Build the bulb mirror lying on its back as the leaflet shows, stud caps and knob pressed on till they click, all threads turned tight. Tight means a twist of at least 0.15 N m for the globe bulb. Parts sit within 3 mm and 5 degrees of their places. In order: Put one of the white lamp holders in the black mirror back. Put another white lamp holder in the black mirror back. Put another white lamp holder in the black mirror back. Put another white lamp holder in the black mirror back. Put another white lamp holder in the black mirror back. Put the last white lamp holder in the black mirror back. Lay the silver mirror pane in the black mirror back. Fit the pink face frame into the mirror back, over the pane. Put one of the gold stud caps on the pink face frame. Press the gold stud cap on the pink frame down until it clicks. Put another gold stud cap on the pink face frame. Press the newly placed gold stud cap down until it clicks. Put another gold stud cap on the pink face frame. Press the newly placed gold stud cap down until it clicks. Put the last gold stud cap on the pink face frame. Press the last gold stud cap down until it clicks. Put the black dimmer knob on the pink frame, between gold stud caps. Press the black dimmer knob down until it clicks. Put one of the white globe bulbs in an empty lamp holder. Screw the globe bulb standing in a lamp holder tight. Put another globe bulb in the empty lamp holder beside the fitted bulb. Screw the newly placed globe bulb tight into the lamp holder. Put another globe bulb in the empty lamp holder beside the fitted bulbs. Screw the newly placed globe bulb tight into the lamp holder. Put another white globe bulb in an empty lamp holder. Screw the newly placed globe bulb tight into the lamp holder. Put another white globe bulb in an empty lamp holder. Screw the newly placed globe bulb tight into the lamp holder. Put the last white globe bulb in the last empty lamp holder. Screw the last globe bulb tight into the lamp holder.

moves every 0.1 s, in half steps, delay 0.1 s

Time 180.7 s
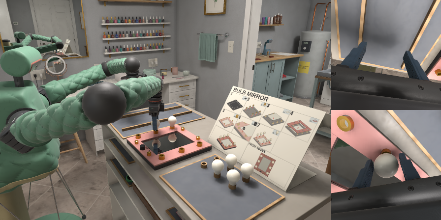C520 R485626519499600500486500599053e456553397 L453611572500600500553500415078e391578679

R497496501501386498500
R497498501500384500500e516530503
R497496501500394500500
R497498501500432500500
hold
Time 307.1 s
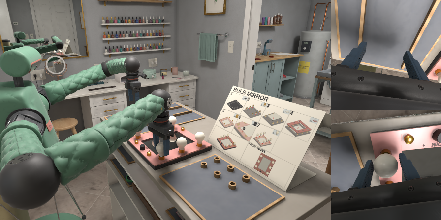C520 R494627458500600500438500578053e423580353 L453611572500600500553500415078e390579679

hold
hold
R496496501500508500500
R496496501500548500495e508496507
R497496501500590500500
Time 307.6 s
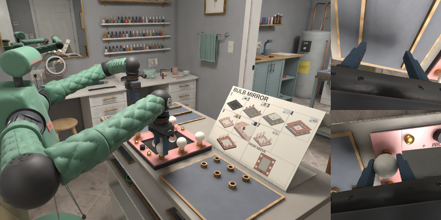C520 R494627458500600500443500582043e423581353 L453611572500600500553500415078e390579679

R497496501500608500500
R497496501500614500500e508494507
R497496501500614500500
R497496501500614500500
R497496501500614500500
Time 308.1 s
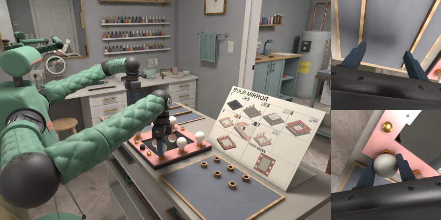C520 R494627458500600500538500592043e423579353 L453611572500600500553500415078e390579679

R497496501500614500500e506492506
R497496501500616500500
R498496499500614500500
R496496499500614500500
R496496501498614499500e506490506
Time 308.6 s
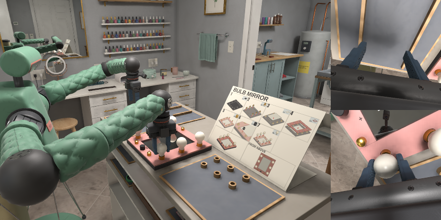C520 R494627458500600500599500513043e423578353 L453611572500600500553500415078e390579679

R496496501498614499500
R497496501500616500500
R497496501500614500500e506488506
R496496501500616500500
R496496499500616500500
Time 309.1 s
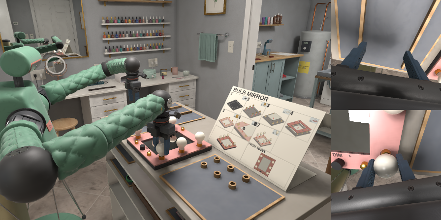C520 R494627458500600500562500421043e422576354 L453611572500600500553500415078e390579679

R496496499500616500500e506488508
R498496499500614500500
R497496501498614499500
R497496501498614499500e507480511
R496496499498614499500
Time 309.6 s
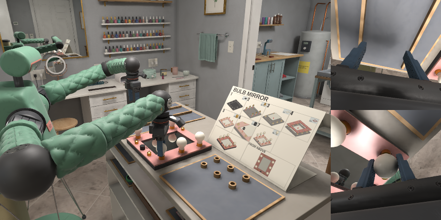C520 R494627458500600500463500407043e422574354 L453611572500600500553500415078e390579679

R496496499500616500500e506488508
R496496499500608500510
R496496501499568502500
R496496501
hold
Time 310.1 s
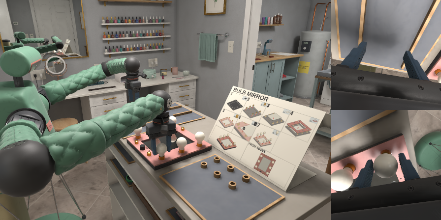C520 R494627458500600500406500465053e421572354 L453611572500600500553500415078e390579679

hold
hold
hold
R497496501500454500500
R497496501501408498500e511506506
R497496501501386498500
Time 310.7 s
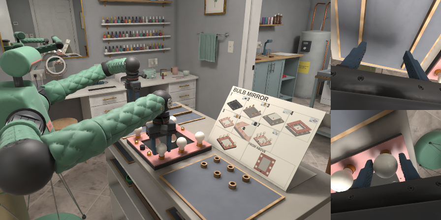C520 R494627458500600500416500445053e422573354 L453611572500600500553500415078e390579679

R498496499500386500500
R497496501498386499500e511502506
R497496501498384499500
R497498501500388500500
R496496501500386500500e509504505
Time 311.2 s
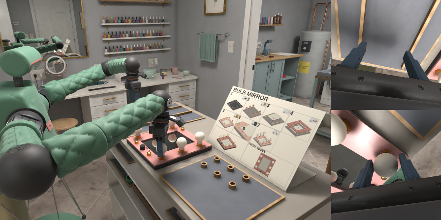C520 R494627458500600500506500400053e422575354 L453611572500600500553500415078e390579679

R496496501500386500500
R498496499500386500500
R497496501500384500500e509502505
R497496501500384500500
R497498501500386500500
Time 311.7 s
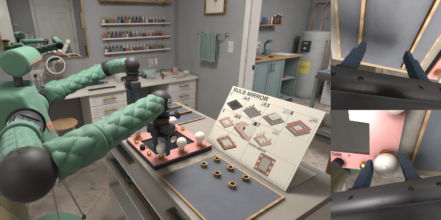C520 R494627458500600500589500455053e423577353 L453611572500600500553500415078e390579679

R497496501500386500500
R496496501500384500500e509504505
R496496501500386500500
R497498501500386500500
R497496501501388498500e507500504
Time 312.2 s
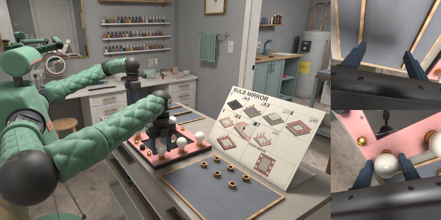C520 R493628458499600500584500555053e423579353 L453611572500600500553500415078e390579679

R497496501501388498500
R497496501500384500500e511506506
R497496501500382500500
R498498499500394500500
R498496499500430500500
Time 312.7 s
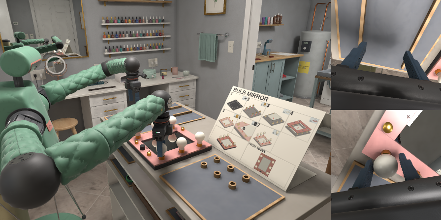C520 R494627458500600500495500600053e423580353 L453611572500600500553500415078e390579679

hold
hold
R497496501501500498485
hold
hold
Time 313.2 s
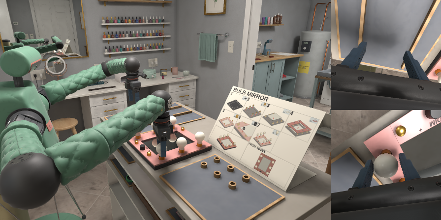C520 R494627458500600500475500597047e423581353 L453611572500600500553500415078e390579679

hold
R496496501500508500500
R496496501500548500500
R496498501500590500500
R497498501499612502500e510490509
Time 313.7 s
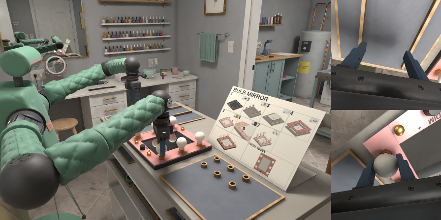C520 R494627458500600501498499600043e423580353 L453611572500600500553500415078e390579679

R497498501499612502500
R497498501500612500500
R496498501498612499500e506490506
R496496501500614500500
R496498501500616500500
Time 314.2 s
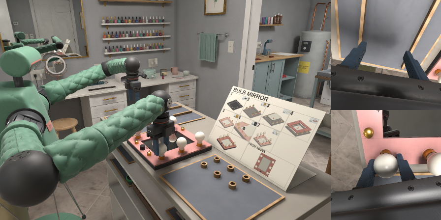C520 R494628458500600500585500553043e423579353 L453611572500600500553500415078e390579679

R496498501499614502500e510488509
R496496501499614502500
R496498499499614502500
R496498499500614500500e506488508
R496498501500612500500
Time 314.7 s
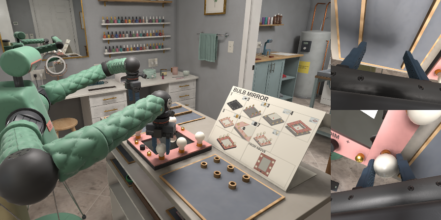C520 R494628458500600500588500452043e422577353 L453611572500600500553500415078e390579679

R496498501499614502500e508486509
R497498501499616502500
R497498501500614500500e508488509
R496498501500612500500
R496498499500614500500
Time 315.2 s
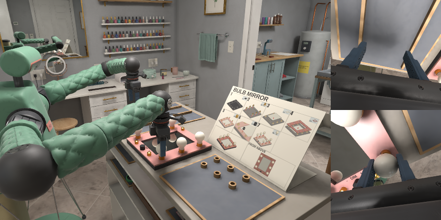C520 R494628458500600500504500400043e422575354 L453611572500600500553500415078e390579679

R498498499500616500500e506486508
R497498501500614500500
R496498501498618499500e508486509
R498498499498610499500
R498496499500572500500
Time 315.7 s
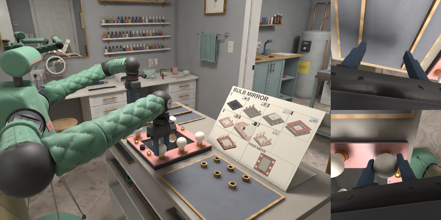C520 R494628458500600500416500445045e422573354 L453611572500600500553500415078e390579679

R497496501500528500500
R496496501500508500500
hold
hold
R498496499500502500517
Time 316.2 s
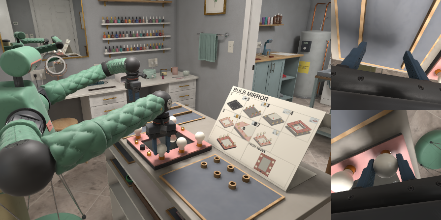C520 R494628458500600500407500464043e422573354 L453611572500600500553500415078e390579679

hold
hold
hold
R497492501
R495472503
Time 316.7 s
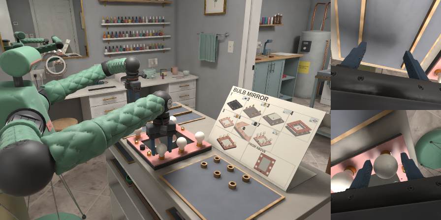C520 R494628458500600500406500465060e422573354 L453611572500600500553500415078e390579679

R496448501500500500504
R499426496
R506416487500500500523e501476509
R519418466e499488504
R532432447500500500515e496498499
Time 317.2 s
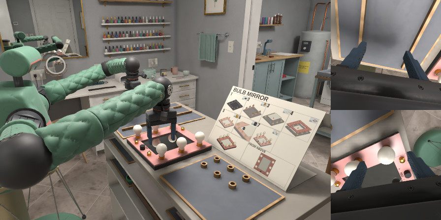C520 R496610455500600500406500465087e420569354 L453611572500600500553500415078e390579679

R532448445
R524468457
R514482477
hold
hold
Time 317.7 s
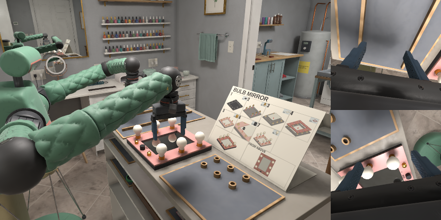C520 R502603445500600501406500465100e418570353 L453611572500600500553500415078e390579679

hold
hold
hold
hold
hold
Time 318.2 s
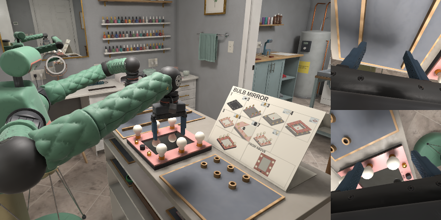C520 R502603445500600500406500465100e418570353 L453611572500600500553500415078e390579679

hold
hold
hold
hold
hold
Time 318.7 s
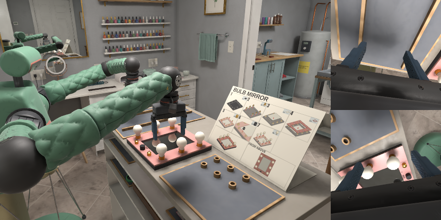C520 R502603445500600500406500465100e418570353 L453611572500600500553500415078e390579679

done
